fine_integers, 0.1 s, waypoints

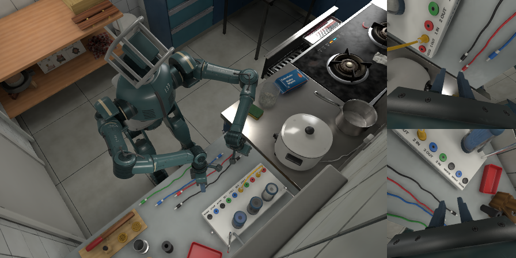R 517 -61 165, 34 -16 -93, 76 -53 37, 29. L 499 211 138, 9 30 -95, -94 -30 -19, 29. Base. Camera 839 -303 1424, -41 28 -87, 63 78 -5
51701,-6064,16514,24876,13180,3254,2871,49941,21054,13844,-23039,16452,1483,2875,0,0,0

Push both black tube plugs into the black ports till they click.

50754,-8637,16423,23915,14341,1449,2871,49195,20871,12495,-21619,17090,3186,2875,-52,-17,-2
